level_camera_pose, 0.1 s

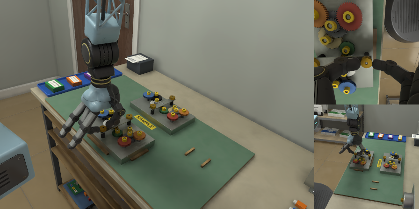R -134 522 635, 0 100 1, -77 1 -64, 23, tips 0 -25 158, 30 120 161, 0 21 160, -30 125 157. Camera 596, 5 54 84, 99 -10 0
R467630409500600501423501436023t500500500i500500500m500500500r500500500

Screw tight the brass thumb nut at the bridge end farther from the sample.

R466630409500600501423501436015t500503500i500504496m500497500r500501499
